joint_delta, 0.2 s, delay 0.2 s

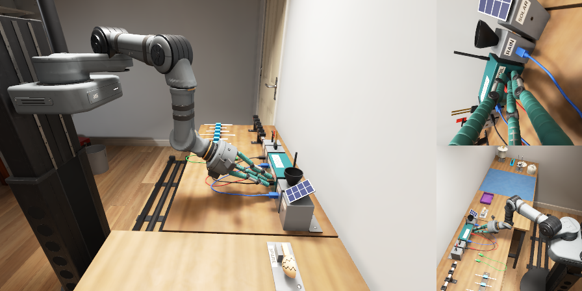R joints -33 68 88 94 -16 -73 -134, 706 -84 62, 87 3 -49, -20 -90 -40, 15. Torso joints 889. Base. Camera 578 -666 457, -4 90 -42, 100 5 -1

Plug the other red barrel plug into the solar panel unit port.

R499501499502501499500512 B500500500
